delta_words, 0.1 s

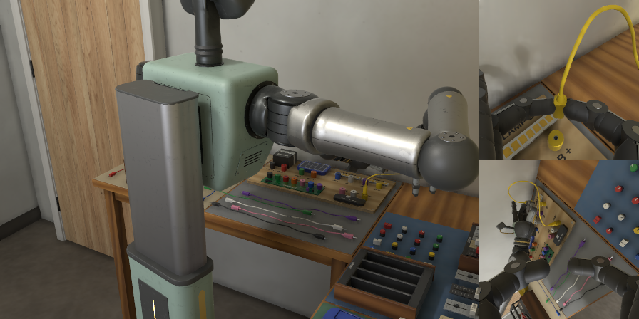R 463 565 1271, 6 71 70, 6 70 -71, 16, tips 0 -18 129, 23 99 132, 0 16 130, -23 102 129. L 492 760 1641, 89 40 21, 23 -1 -97, 6, tips 0 13 129, 23 -84 143, 0 -11 131, -23 -84 143. Base. Camera 849, -1 40 92, 100 3 0

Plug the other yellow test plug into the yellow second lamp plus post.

R right 0 close 1t500501499i500503497m500500500r500500500 L left 1 down 6 tipaway 0 close 6t500485490i500495496m500523483r500495497 B500500500
